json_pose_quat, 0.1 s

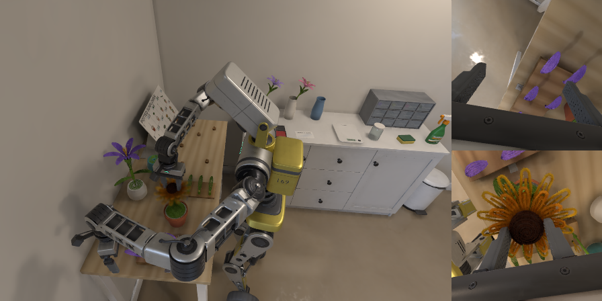R 359 157 249, 0 1 -100, 100 3 0, 48. L 440 440 202, 0 0 -100, 39 -92 0, 110. Base. Camera 25 753 1031, 15 -73 -66, -97 -23 4
{"right": {"position": [0.359, 0.157, 0.249], "rotation": [0.001, -0.696, -0.718, -0.003], "gripper": 0.048}, "left": {"position": [0.440, 0.440, 0.202], "rotation": [0.002, -0.980, -0.197, 0.000], "gripper": 0.110}, "base": [0.000, 0.000, 0.000]}

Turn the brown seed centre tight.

{"right": {"position": [0.359, 0.157, 0.248], "rotation": [0.001, -0.693, -0.721, -0.003], "gripper": 0.060}}
